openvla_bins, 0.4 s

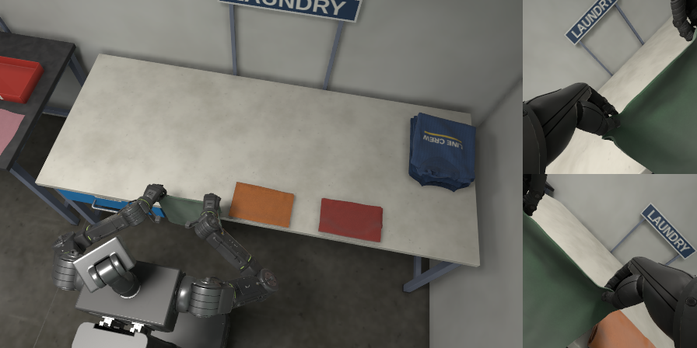R -211 117 1638, -2 10 99, 2 -99 10, 1, tips 11 33 104, 14 48 105, 3 46 105, -11 40 102, -23 42 92. L -405 83 1649, 11 12 99, -33 94 -8, 0, tips 14 -31 105, 18 -45 106, 3 -42 104, -11 -39 103, -24 -40 92. Base. Camera 2467, 2 -45 -89

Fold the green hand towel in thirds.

126 114 101 125 127 125 0 128 128 128 128 128 128 128 128 128 128 128 128 128 128 128 130 115 101 124 128 129 0 128 128 128 128 128 128 128 128 128 128 128 128 128 128 128 128 128 128
